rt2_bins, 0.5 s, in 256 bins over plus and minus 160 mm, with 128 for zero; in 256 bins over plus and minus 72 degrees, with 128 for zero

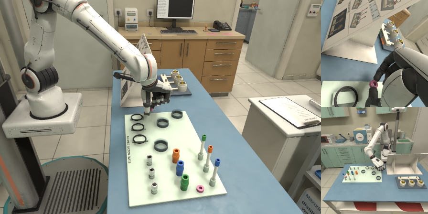R 544 -143 30, 0 0 -100, 49 87 0, 6, tips 25 46 154, 25 86 156, 9 62 97, -14 57 86, -30 57 78. Base. Camera 440 -939 541, 15 84 -52, 99 -16 4

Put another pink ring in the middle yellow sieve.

0 128 128 129 128 128 128 248 128 128 128 128 128 128 128 129 126 128 129 127 128 128 127 128 128 128
